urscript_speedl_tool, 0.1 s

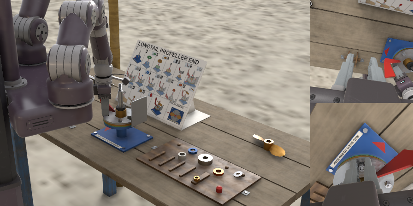R -195 837 1733, 0 100 1, -11 -1 99, 14. L -243 638 1973, 0 100 0, 71 0 -71, 30. Base. Camera 945, 0 42 91, 100 0 0

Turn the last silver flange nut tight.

speedl(in_tool([-0.006, 0.014, 0.011, 0.02, 0.03, 2.24]), a=5) # right
rq_move(254) # right
speedl(in_tool([0.000, 0.000, 0.000, 0.00, 0.00, 0.00]), a=5) # left
rq_move(173) # left
set_base([0.000, 0.000, 0.00])
